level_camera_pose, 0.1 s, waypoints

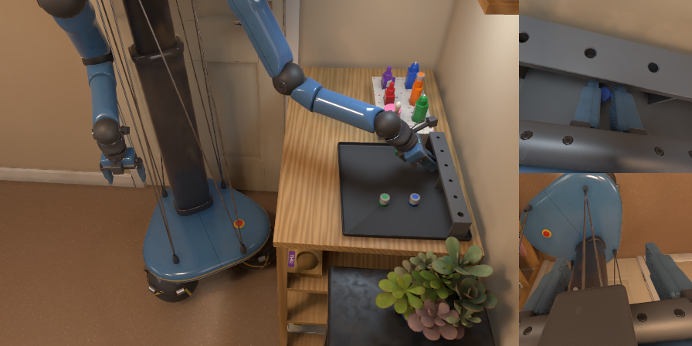R -474 1014 967, -4 99 13, -100 -3 -6, 94. L 475 960 931, 71 70 -2, -3 0 -100, 17. Base. Camera 1821, -3 72 69, 100 5 0
R381754492496599513400497494094 L619740483571570498497500400017 B500500500

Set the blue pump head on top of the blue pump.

L614733483570571498497500400009
